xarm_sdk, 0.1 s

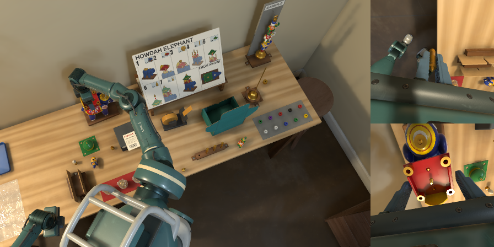R 565 -478 925, 1 3 -100, -74 67 1, 88. L 401 70 901, 0 0 -100, 51 -86 0, 12. Base. Camera -101 -25 2325, 13 -35 -93, -92 -40 2
right.set_servo_cartesian([565.2, -477.6, 924.6, 179.3, 1.8, -132.1])
right.set_gripper_position(683)
left.set_servo_cartesian([401.5, 69.6, 901.0, 179.7, 0.0, 30.7])
left.set_gripper_position(95)
base.move(0.0, 0.0, 0.0)

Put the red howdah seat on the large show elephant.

right.set_servo_cartesian([565.2, -477.6, 926.6, 179.3, 1.9, -132.2])
left.set_servo_cartesian([401.1, 70.5, 902.0, 179.8, 0.0, 30.7])
left.set_gripper_position(47)
base.move(-0.2, -0.2, 0.0)
